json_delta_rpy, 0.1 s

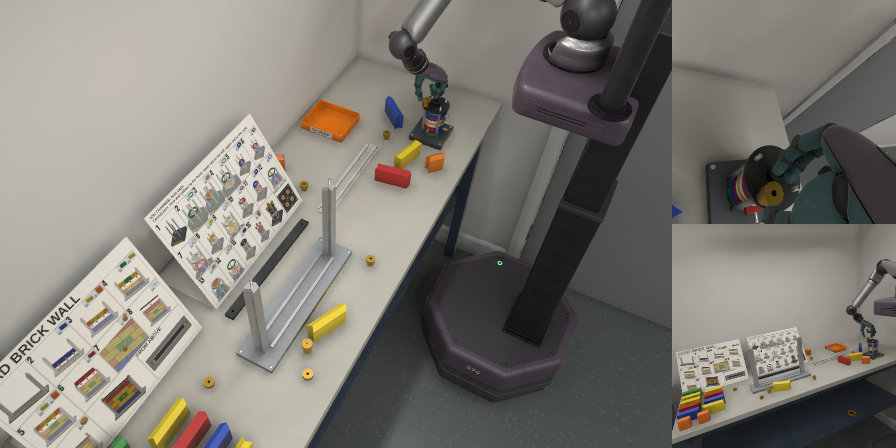R 429 -77 164, 0 0 -100, -60 -80 0, 30, tips 15 24 124, 24 69 125, 6 69 125, -10 40 66, -22 39 60. Base. Camera -60 1315 1258, 33 -56 -76, -86 -51 0

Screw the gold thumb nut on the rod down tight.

{"arm": {"position": {"x": -0.4, "y": 0.4, "z": -0.1}, "rotation": {"roll": 0.2, "pitch": 0.0, "yaw": 11.9}}}
